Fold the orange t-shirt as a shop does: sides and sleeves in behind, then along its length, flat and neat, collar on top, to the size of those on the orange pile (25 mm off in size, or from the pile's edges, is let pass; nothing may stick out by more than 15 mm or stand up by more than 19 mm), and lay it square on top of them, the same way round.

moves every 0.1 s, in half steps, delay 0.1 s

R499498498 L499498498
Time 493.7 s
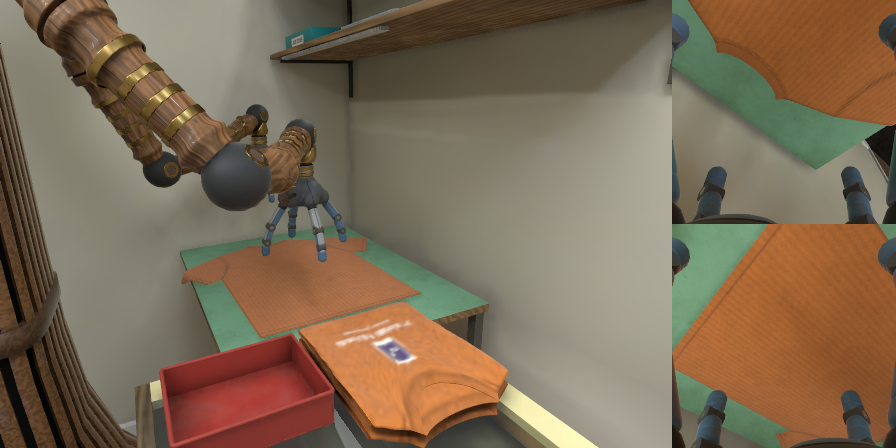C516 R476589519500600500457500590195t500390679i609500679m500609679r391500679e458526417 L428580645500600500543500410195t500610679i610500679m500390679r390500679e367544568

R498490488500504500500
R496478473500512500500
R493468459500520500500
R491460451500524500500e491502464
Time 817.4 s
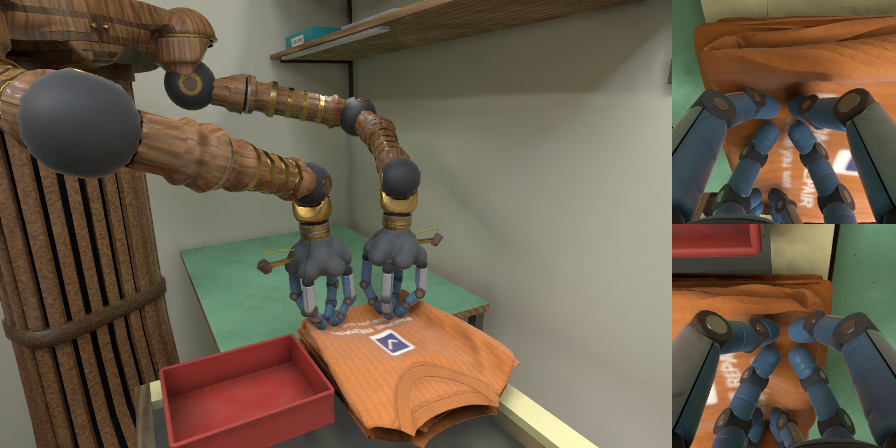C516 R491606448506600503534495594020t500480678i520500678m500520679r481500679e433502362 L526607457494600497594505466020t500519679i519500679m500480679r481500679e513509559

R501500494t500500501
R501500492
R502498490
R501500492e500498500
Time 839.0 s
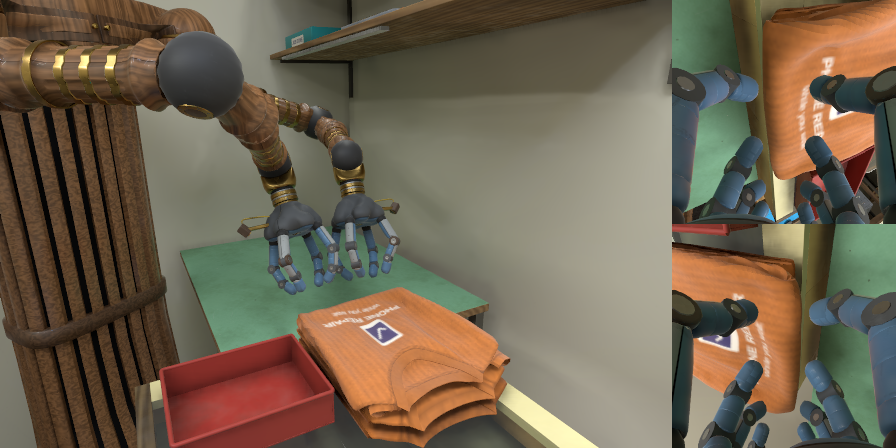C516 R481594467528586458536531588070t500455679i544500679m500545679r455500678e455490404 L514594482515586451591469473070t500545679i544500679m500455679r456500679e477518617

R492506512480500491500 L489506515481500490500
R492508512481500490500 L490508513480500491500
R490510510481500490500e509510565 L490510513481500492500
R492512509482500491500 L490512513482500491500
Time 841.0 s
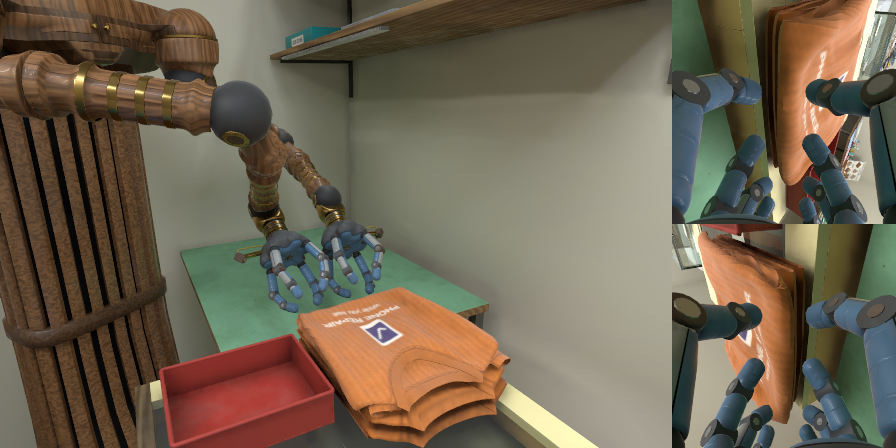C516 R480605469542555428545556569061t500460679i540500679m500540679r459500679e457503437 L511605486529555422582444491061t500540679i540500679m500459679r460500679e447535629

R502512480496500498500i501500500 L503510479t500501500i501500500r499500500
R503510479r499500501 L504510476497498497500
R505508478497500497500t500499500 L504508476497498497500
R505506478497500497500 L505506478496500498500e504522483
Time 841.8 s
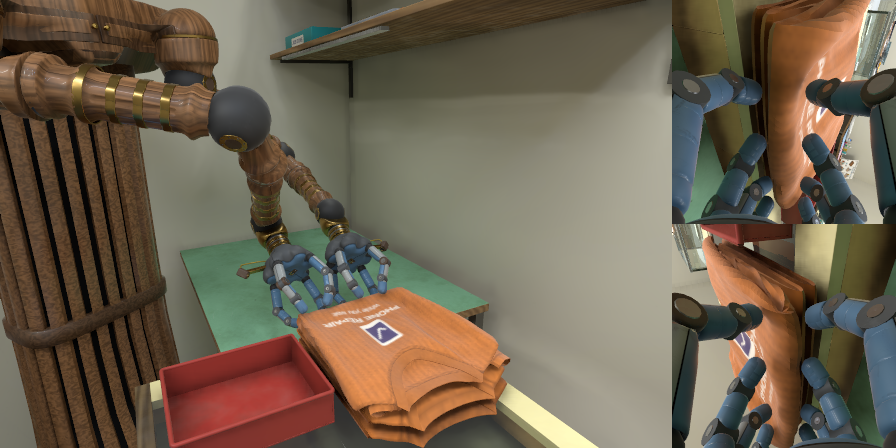C516 R483609460543551425547558567060t500460679i539500679m500540679r460500679e457505434 L514609476530551419581442494060t500540679i540500679m500460679r460500679e448545622

R501500492 L501500489i499500500
R499498496
hold
Li499501500
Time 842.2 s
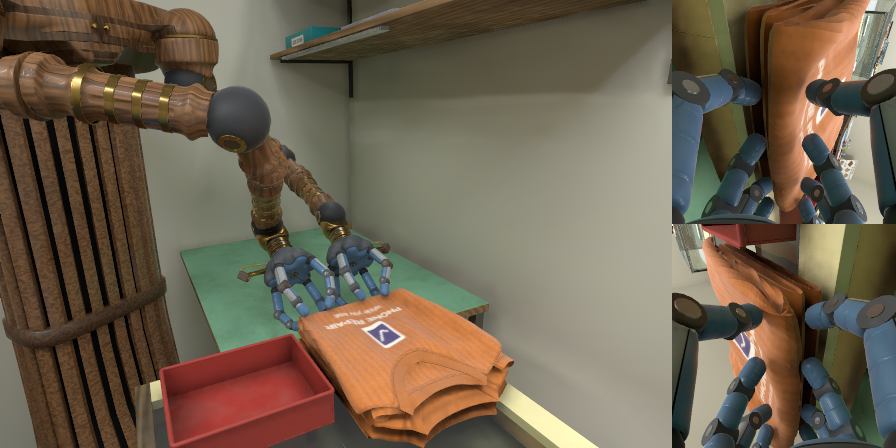C516 R484609459544550425547558566060t500460679i540500679m500540679r460500679e457505434 L515609475530550419581441494060t500540679i540499679m500460679r460500679e448546621

hold
R499494498 L497494500
R499488498 L497488500
R497486497 L497484497i498502500
R497486497 L499484496
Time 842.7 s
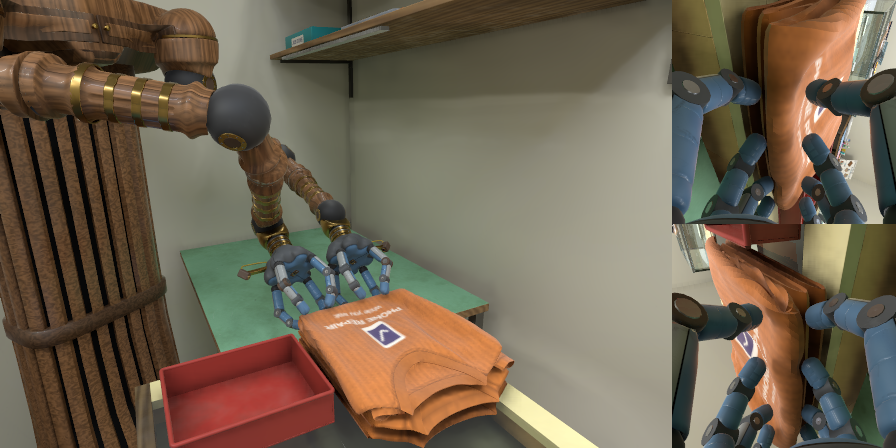C516 R484607459544550425547558566060t500460679i540500679m500540679r460500679e457504433 L515608475530550419581441494060t500540679i541499679m500460679r460500679e448546621

R498486494 L499484493
R499484493 L501486492i499500500
R501486492 L501486492i501499500
R502486490 L501486492
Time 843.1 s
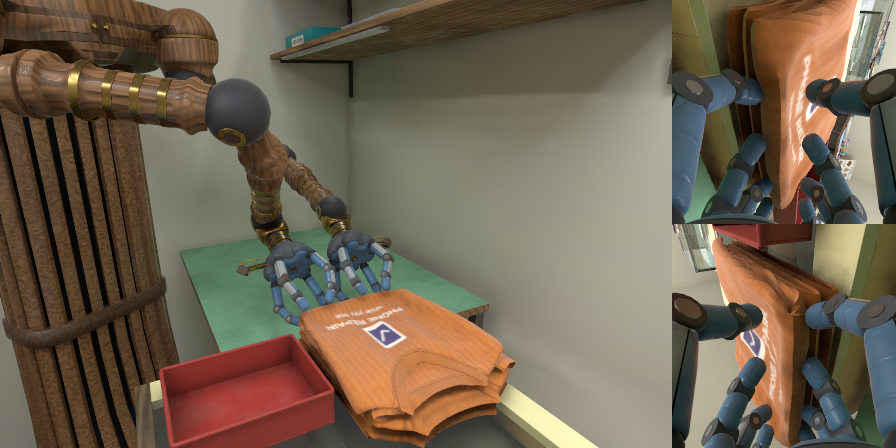C516 R484605457544550425547558566060t500460679i540500679m500540679r460500679e457501431 L516605473530550419581441494060t500540679i539501679m500460679r460500679e449546621

R502488493 L501486492
R501490494 L499488493
R497494497
hold
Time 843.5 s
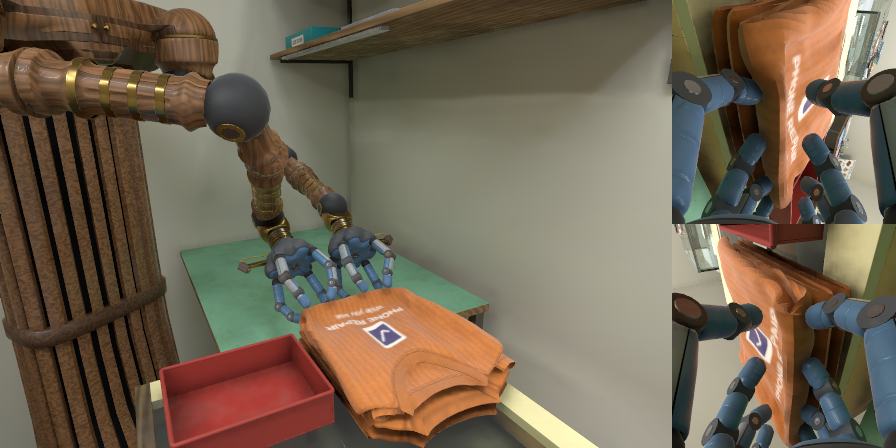C516 R485603456544550425547558566060t500460679i540500679m500540679r460500679e457500430 L516603472530550419581441494060t500540679i540500679m500460679r460500679e450546620

hold
Rt500503500i497500500m500497500r503500500 Lt500497500i497500500m500502500r502500500
Rt500505500i495500500m500495500r506500500 Lt500495500i495500500m500504500r505500500
Rm500495500 Lt500495500i495500500m500504500
Rt500505500i495500500m500495500r506500500 Lt500495500i494500500m500504500r505500500
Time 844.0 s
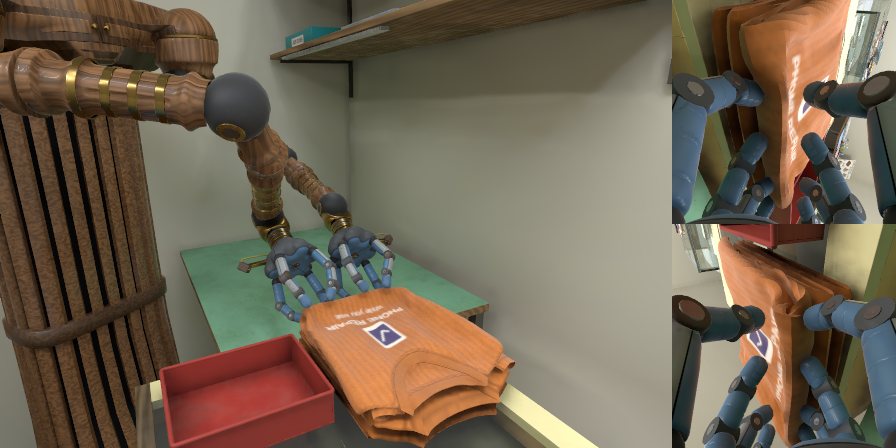C516 R485603456544550425547559566052t500465679i536500679m500536679r465500679e457500430 L516603472530550419581441494052t500536679i536500679m500463679r464500679e450546620

R497496500t500505500i495500500m500495500r506500500 Lt500495500i494500500m500504500r505500500
Rt500505500i495500500m500495500r506500500e501494507 Lt500495500i494500500m500504500r505500500
Rt500505500i495500500m500494500r506500500 L496496498t500495500i494500500m500504500r505500500
Rt500505500i495500500m500494500r506500500 Lt500495500i494500500m500505500r505500500
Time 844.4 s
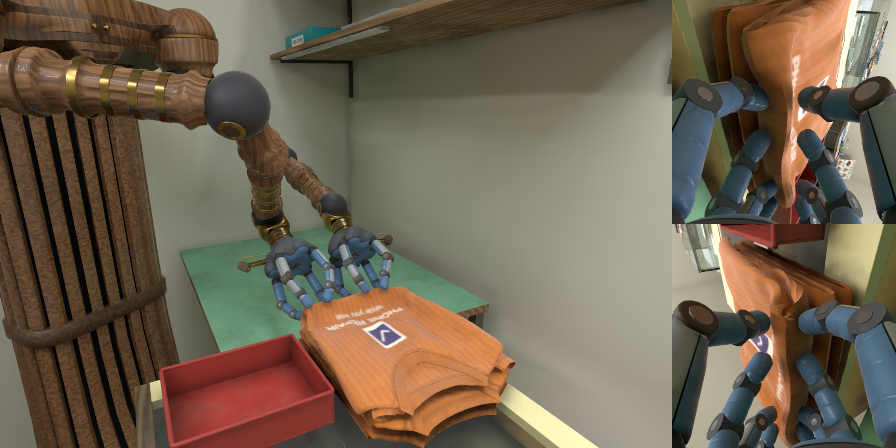C516 R485602456544550425547558566040t500471679i530500679m500530679r471500679e457499430 L516603472530550419581441494042t500529679i530500679m500468679r469500679e450546620

Rt500505500i495500500m500494500r506500500 L499498498t500495500i494500499m500505500r505500500
Rt500505500i495500500m500494500r506500500 Lt500495500i494500499m500505500r505500500
Rt500505500i494500500m500494500r506500500 Lt500495500i494500500m500505500r505500500
Rt500505500i494500500m500494499r507500499 Lt500495500i495500500m500505500r505500500
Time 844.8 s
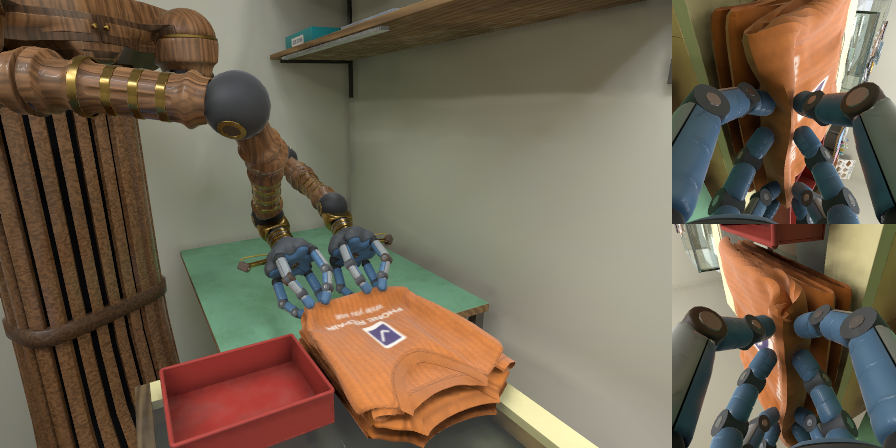C516 R485602456544550425547559566027t500477679i525500679m500524680r478500680e457499430 L517603472530550419581441494030t500523679i523500679m500474679r475500679e450546620

Rt500505500i494500500m500493499r507500499 Lt500495500i495500500m500505500r505500500
Rt500505500i494500499m500494499r506500499 Lt500495500i494500500m500505500r506500500
Rt500505500i494500500m500495500r505500500 Lt500495500i494500500m500505500r506500500
Rt500505500i494500500m500495500r505500500 Lt500494500i494500500m500505500r506500500
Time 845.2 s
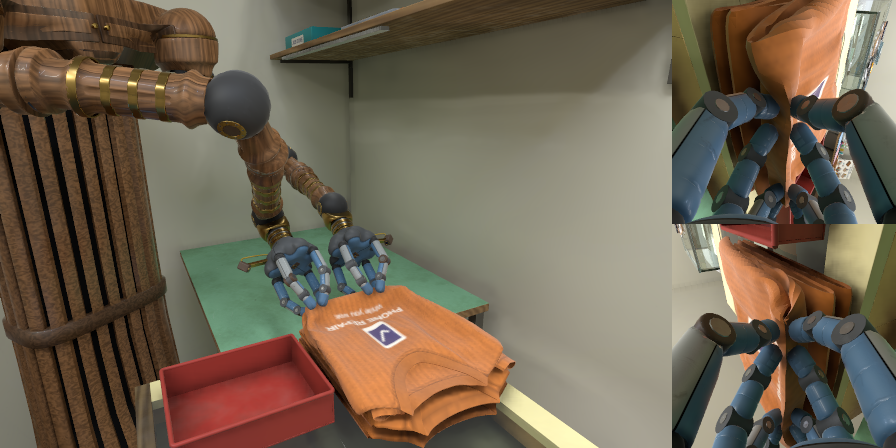C516 R485602456544550425547559566015t500483679i518500679m500518679r485500679e457499430 L517603472530550419581441494018t500517679i517500680m500479679r481500679e450546620

Rt500506500i494500500m500494500r506500500 Lt500494500i493500499m500506500r506500500
Rt500506499i492500499m500493499r507500499 Lt500494499i492501498m500506499r506500499
Rt500507499i492500498m500492498r508500498 Lt500493499i491502498m500507499r507500499
Rt500507499i491499498m500491498r510501500 Lt500497499i495502498m500507499r508500499
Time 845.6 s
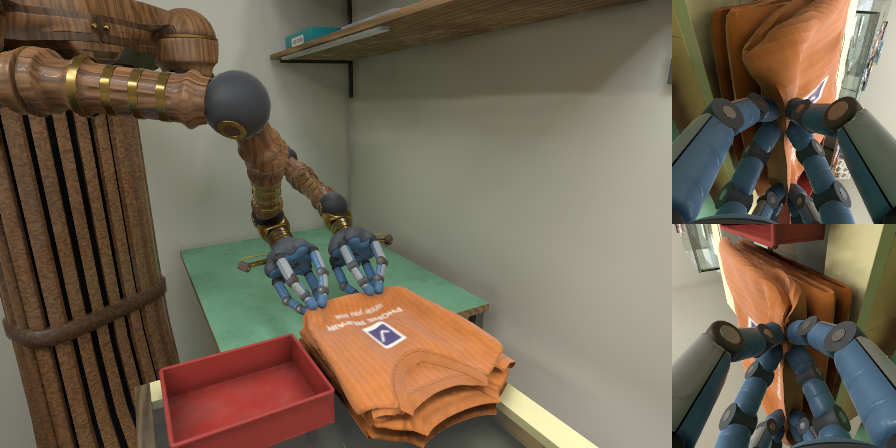C516 R485602456544550425547559566008t500488681i515501682m500515681r488499682e457499430 L517603472530550419581441494011t500514681i516498682m500483681r486500681e450546620

Rt500508499i495499498m500495498r511501499 Lt500497498m500508498r508500498
Rt500509495i485498493m500486493r514501492 Lm499509498r511500500
Rt500516490i475498486m499476486r525501486 Lt500491496i488502494m499510495r510499495
Rt500520487i467498480m499468481r532501481 Lt500485493i479502489m499518489r518499487
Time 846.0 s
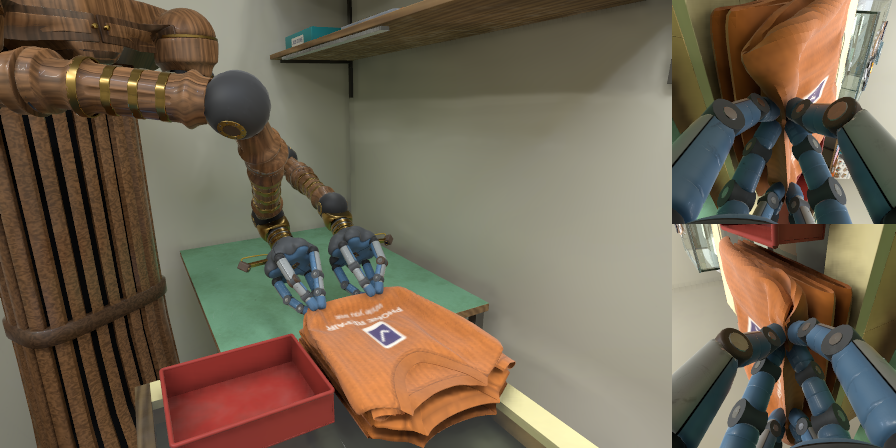C516 R485602456544550425547558566006t500489681i515502682m501515682r490499683e457499430 L517603472530550419581441494009t500514680i515498681m501485682r490502683e450546620

Lt500480489i472502483m499525483r524498480
Ri469498481 Lt500480488i471503482m498526483r525498481
Lr525497483
R497498497r532501481 Lm499524485
L497496500
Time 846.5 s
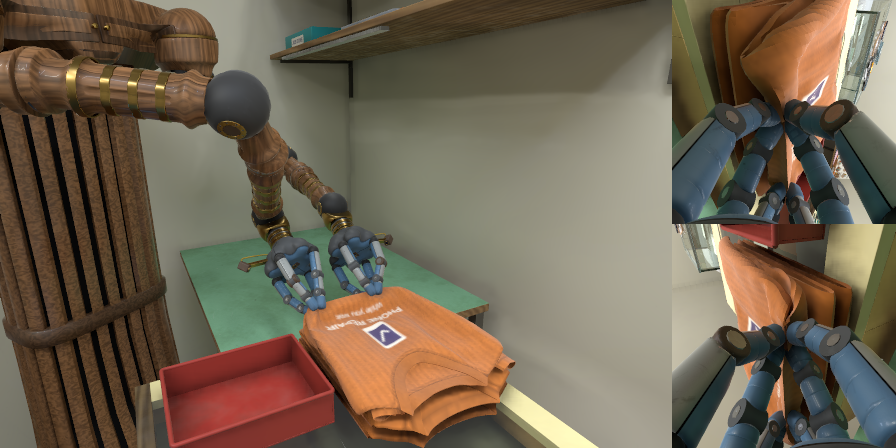C516 R485602456544550425547558566005t500489681i514502682m501514682r490499684e457499430 L517603472530550419581441494005t500512680i512495680m501487679r489503680e450546620

R496496498
L497494500
R497496500
R499496498 L497496500
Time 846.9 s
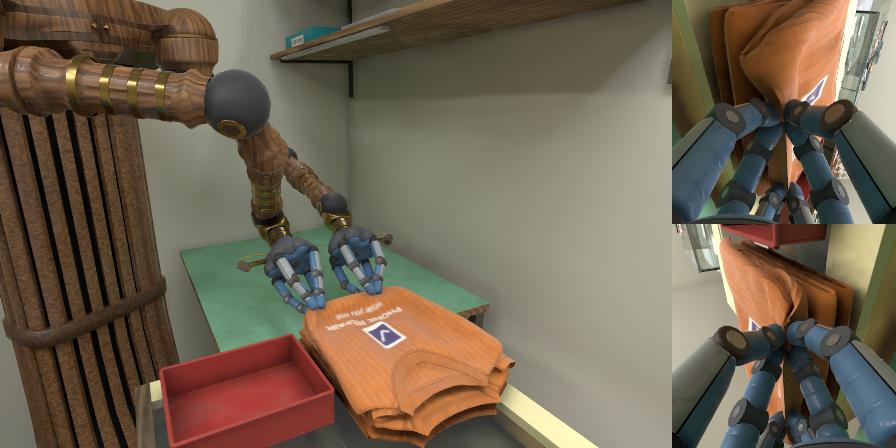C516 R485602456544550425547558566005t500489681i514502682m501514682r490499684e458499430 L516602472530550419581441494005t500512680i512495680m501487680r489503680e450546620

R499496498 L497496500
R496496498 L499494498
R496494498
L496496498
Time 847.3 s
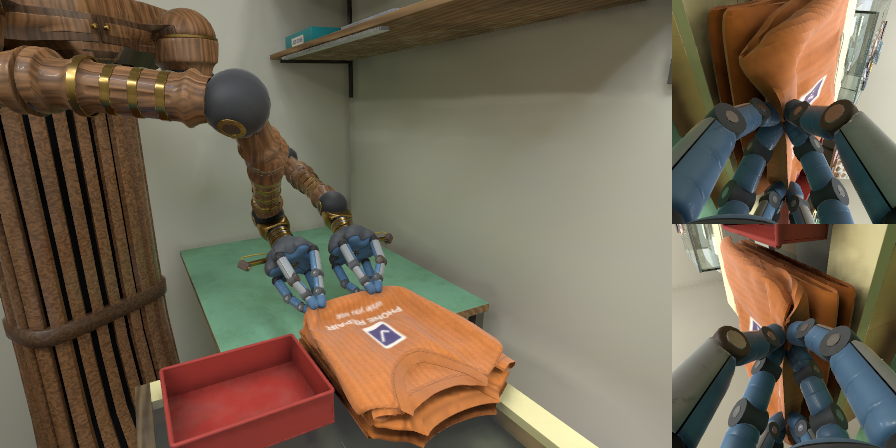C516 R485601456544550425547558566005t500489681i514502682m501514682r490499684e458498430 L517602472530550419581441494005t500512680i512495680m501487680r489503680e450546620

R497496500 L497496500
R497496500 L497494500
hold
hold
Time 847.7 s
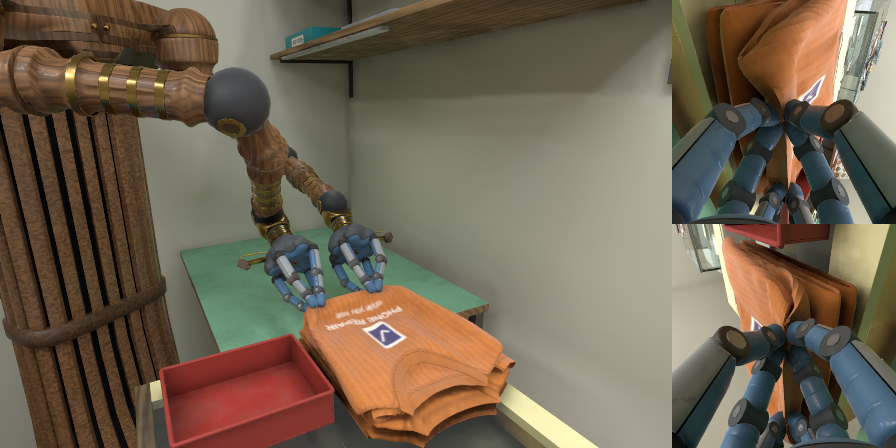C516 R485601456544550425547558566005t500489681i514502682m501514682r490499684e458498430 L516601472530550419581441494005t500512680i512495680m501487680r489503680e450545621

R497496500 L499496498
hold
hold
R497498497
hold
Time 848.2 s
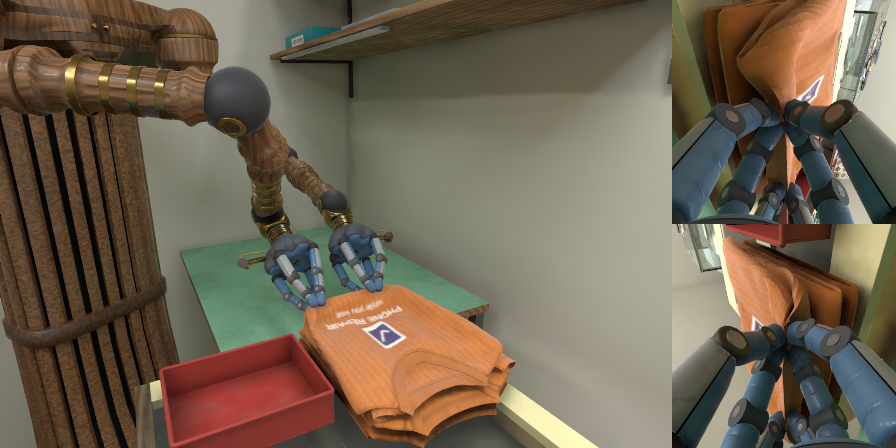C516 R485601456544550425547558566005t500489681i514502682m501514682r490499684e458498430 L517601472530550419581441494005t500512680i512495680m501487680r489503680e450545621

hold
R494494502 L496494501e497502500
R494490505501500502500 L494490505501500502500e497500503
R494488508 L492486506e502492506
